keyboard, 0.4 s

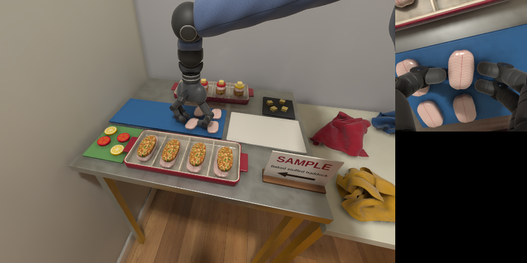R -21 452 564, 0 100 0, -88 0 48, 45, tips 0 -34 159, 15 33 160, -15 33 160. Base. Head -2 41. Camera 474, 0 67 75, 100 0 0

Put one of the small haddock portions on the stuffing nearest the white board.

> f3 s1 x1
